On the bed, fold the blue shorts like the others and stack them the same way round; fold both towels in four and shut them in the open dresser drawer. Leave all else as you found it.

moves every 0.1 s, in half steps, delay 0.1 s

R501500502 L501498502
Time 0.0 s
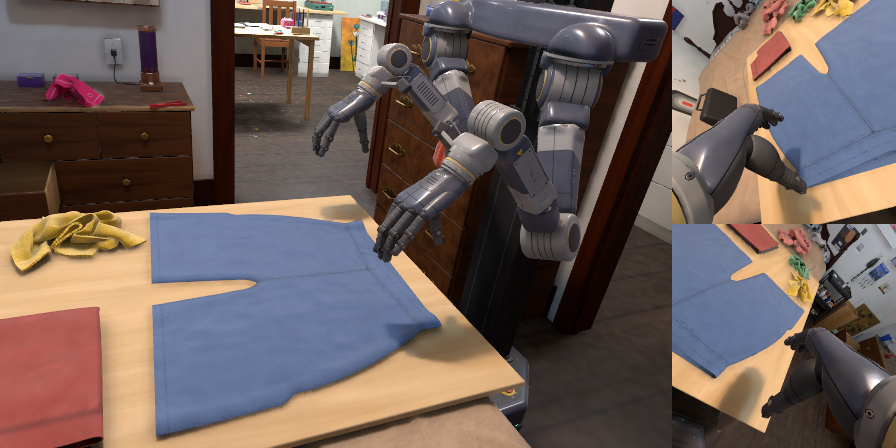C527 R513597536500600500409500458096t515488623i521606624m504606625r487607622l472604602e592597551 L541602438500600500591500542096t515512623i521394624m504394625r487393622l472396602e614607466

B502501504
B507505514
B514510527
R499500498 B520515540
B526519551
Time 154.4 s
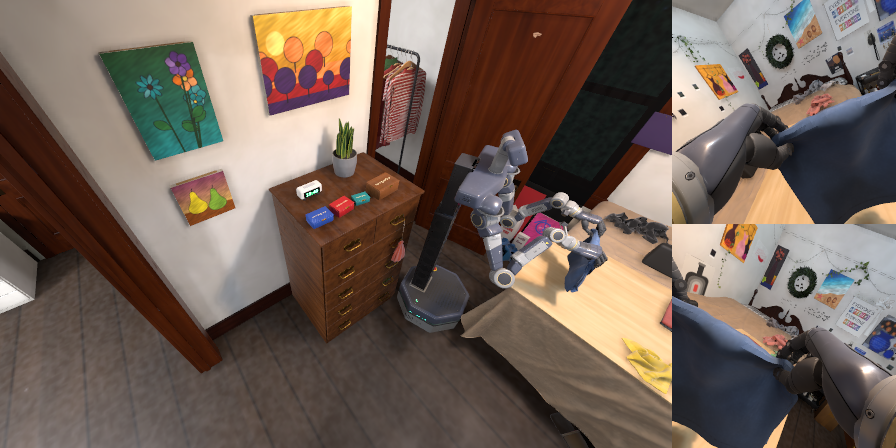C544 R808754455557580484567443452003t519542623i526559626m504560625r488554622l472555609e704776448 L836754495534580450433558547002t518457623i524439626m503442626r487446622l473446609e778793569

hold
hold
hold
B500497500
B499495500
hold
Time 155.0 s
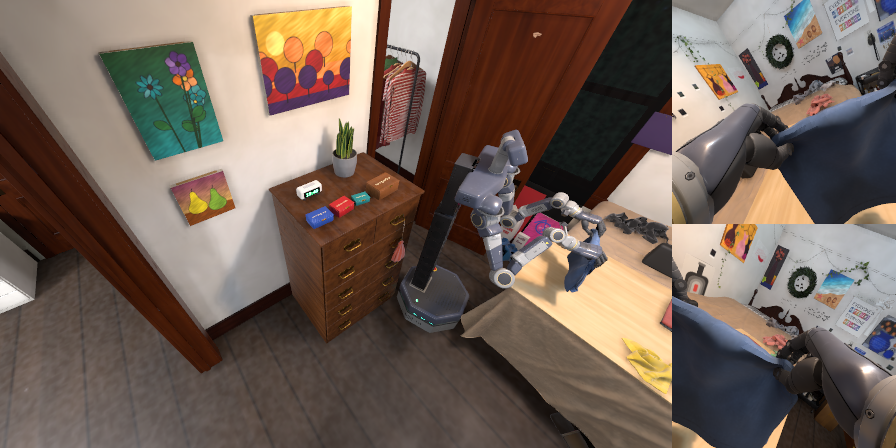C544 R808754455557580484567443452003t519542623i526559626m504560625r488554622l472555609e704776447 L835754494534580450433558547002t518457623i524439626m503442626r487446622l473446609e778793569

hold
hold
hold
hold
hold
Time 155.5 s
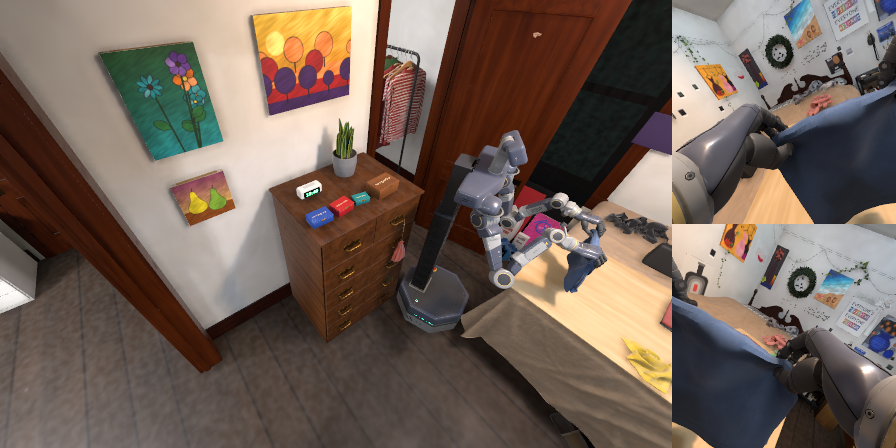C544 R807754454557580484567443452003t519542623i526559626m504560625r488554622l472555609e703776447 L835754494534580450433558547002t518457623i524439626m503442626r487446622l473446609e777793568

hold
hold
hold
hold
hold
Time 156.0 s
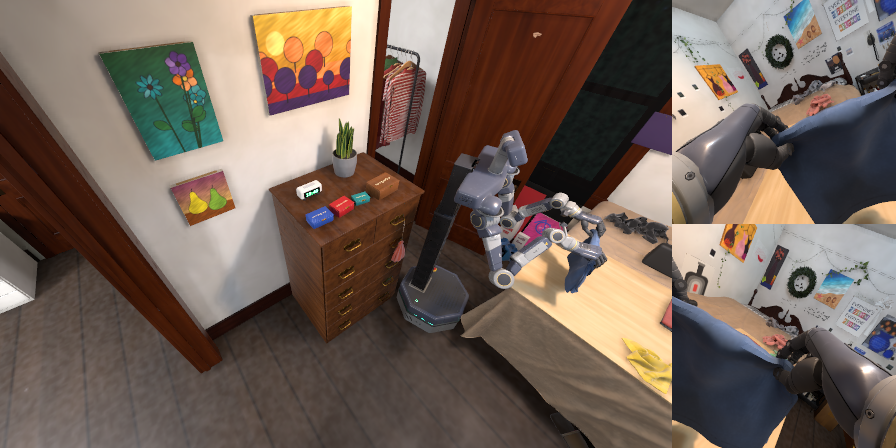C544 R807754454557580484567443452003t519542623i526559626m504560625r488554622l472555609e704776447 L835754494534580450433558547002t518457623i524439626m503442626r487446622l473446609e778793568

hold
hold
hold
hold
hold
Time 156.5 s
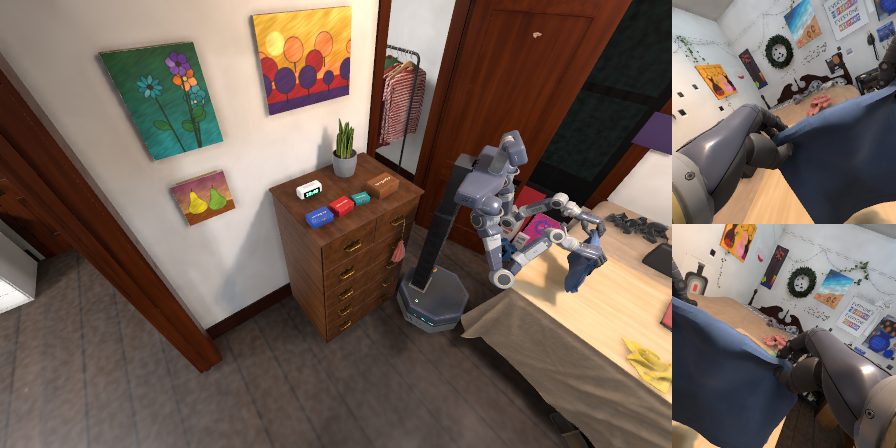C544 R807754454557580484567443452003t519542623i526559626m504560625r488554622l472555609e704776447 L835754494534580450433558547002t518457623i524439626m503442626r487446622l473446609e778793568

hold
hold
hold
hold
hold
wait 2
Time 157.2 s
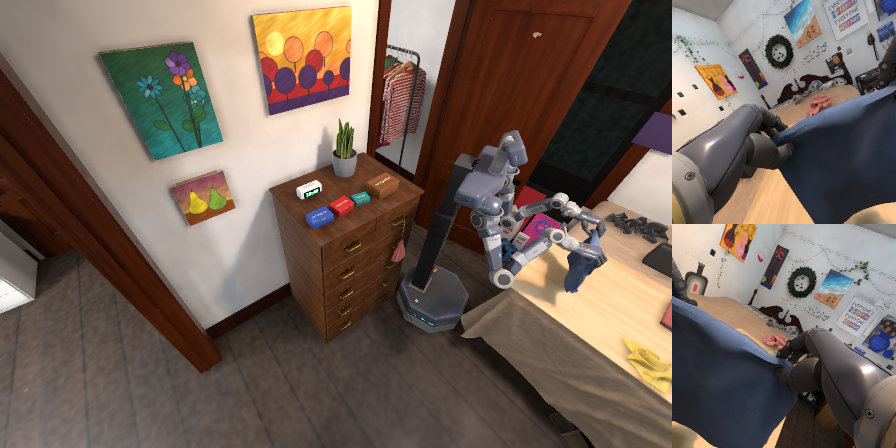C544 R807754454557580484567443452003t519542623i526559626m504560625r488554622l472555609e704776447 L835754494534580450433558547002t518457623i524439626m503442626r487446622l473446609e778793568

B500502500
B499511500
B498526500
B497538500
B497542500
B498535501
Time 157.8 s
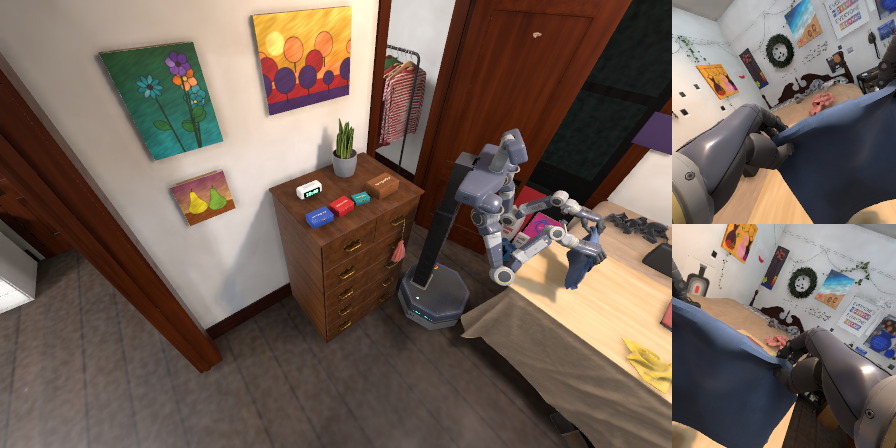C544 R813754464558580484567443452003t519542623i526559626m504560625r488554622l472555609e711776459 L841754504534580450433558547002t518457623i524439626m503442626r487446622l473446609e785793581

B499521501
B498507499
B494505494
B487512489
B480521485
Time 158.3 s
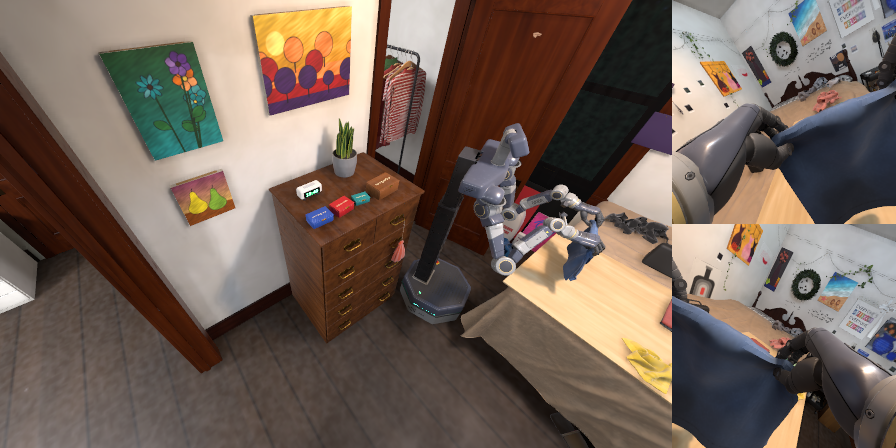C544 R816755470557580484566443451003t519542623i526559626m504560625r488554622l472555609e711776468 L843754510533580450434557549002t518457623i524439626m503442626r487446622l473446609e787793588

B473529481
B468536477
B464541473
B461544470
B458547468
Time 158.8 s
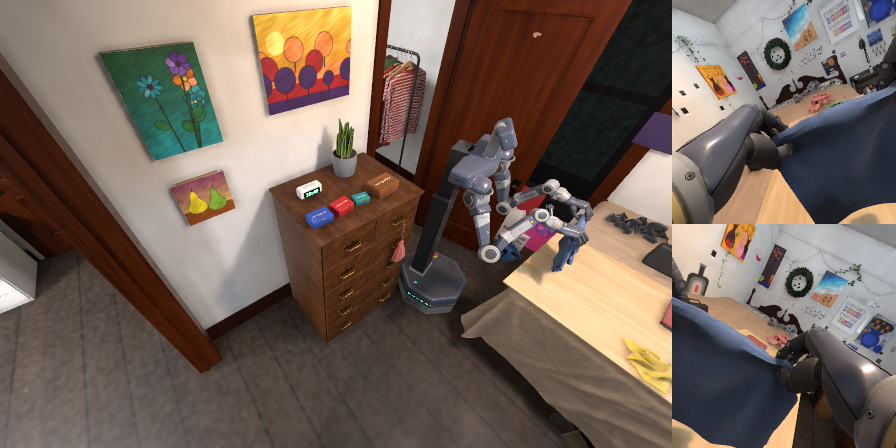C544 R804754489556580479562443446003t519542623i526559626m504560625r488554622l472555609e699776495 L836754526529580447438558553002t518457623i524439626m503442626r487446622l473446609e786793608

B457549467
B456550467
B457549467
B458547468
B461544470
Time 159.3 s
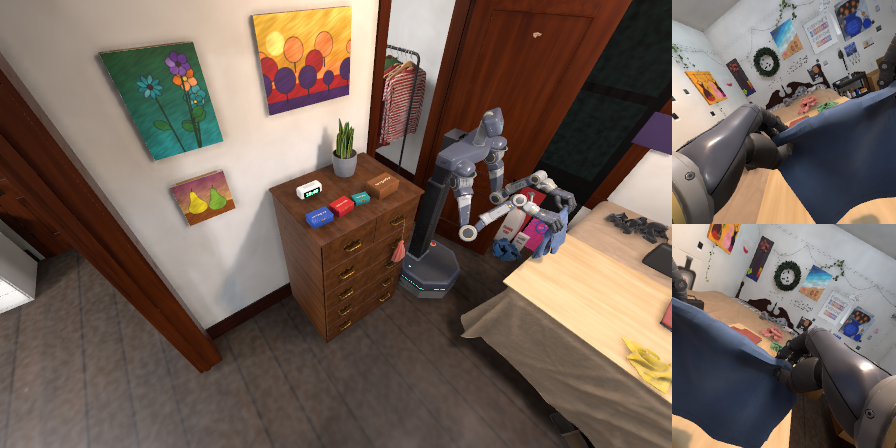C544 R790754514552580472555443439003t519542623i526559626m504560625r488554622l472555609e686776533 L826754547522580444445558561002t518457623i524439626m503442626r487446622l473446609e787793634

B464540473
B469534476
B474528480
B480522485
B486515490
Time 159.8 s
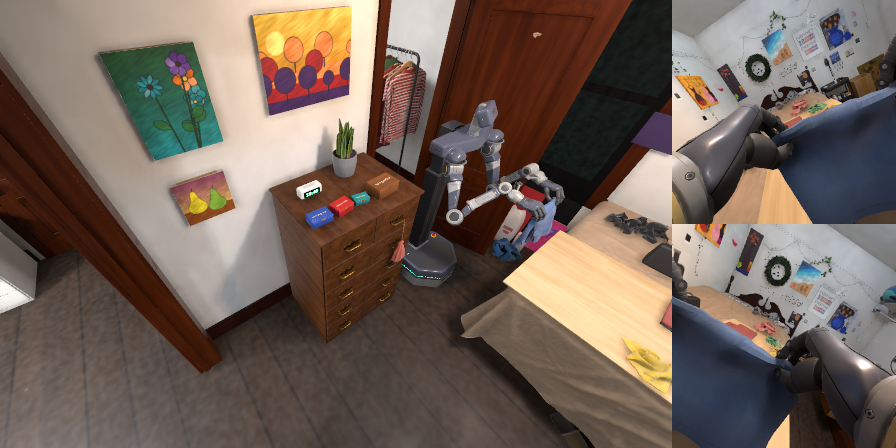C544 R782754532550580467549443434003t519542623i526559626m504560625r488554622l472555609e681776556 L821754561517580442451558565002t518457623i524439626m503442626r487446622l473446609e789793649

B493508495
hold
hold
hold
hold
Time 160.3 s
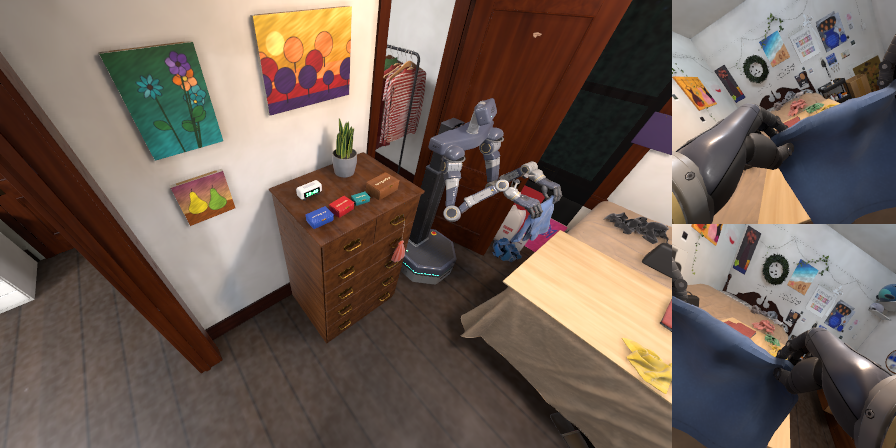C544 R781755535549580467548443433003t519542623i526559626m504560625r488554622l472555609e680776562 L820754564516580442452558566002t518457623i524439626m503442626r487446622l473446609e790793653

hold
hold
hold
hold
hold
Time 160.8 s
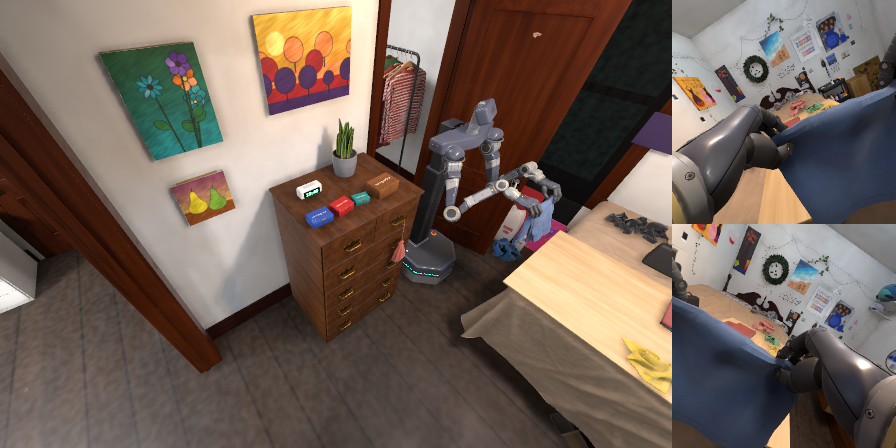C544 R781754536549580466548443433003t519542623i526559626m504560625r488554622l472555609e680776562 L820754564516580442452558566002t518457623i524439626m503442626r487446622l473446609e790793653

hold
hold
hold
hold
hold
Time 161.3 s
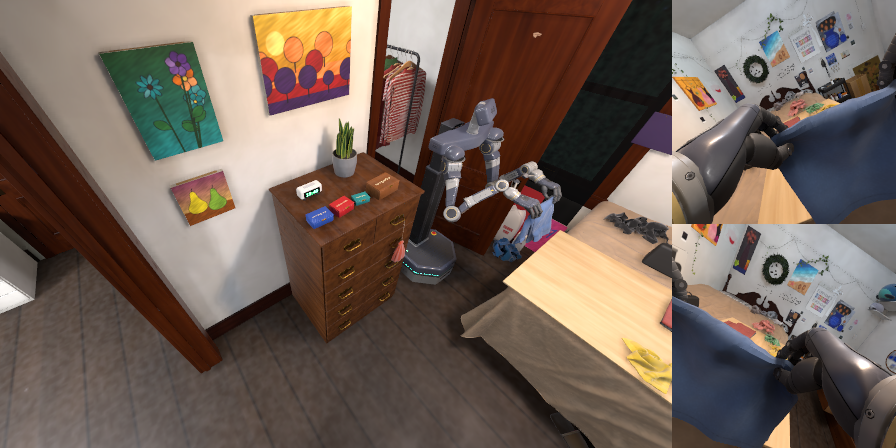C544 R781754536549580466548443433003t519542623i526559626m504560625r488554622l472555609e680776563 L820754564516580442452558566002t518457623i524439626m503442626r487446622l473446609e790793653

hold
hold
hold
hold
hold
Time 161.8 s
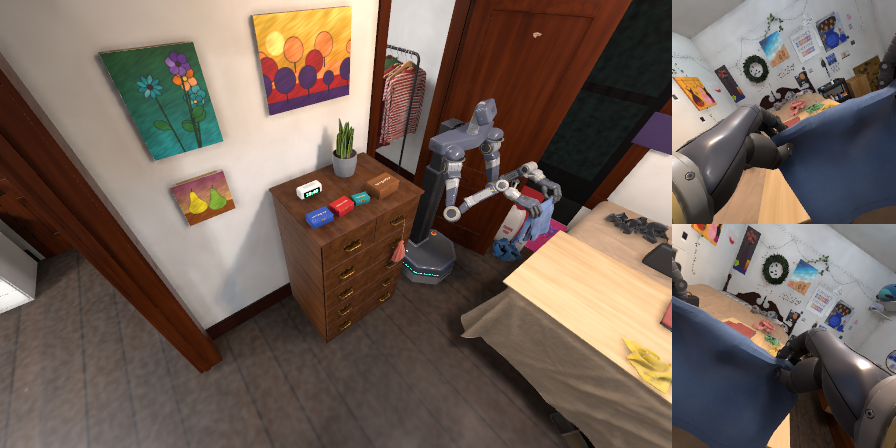C544 R781754536549580466548443433003t519542623i526559626m504560625r488554622l472555609e680776563 L820754564516580442452558566002t518457623i524439626m503442626r487446622l473446609e790793653

hold
hold
hold
hold
hold
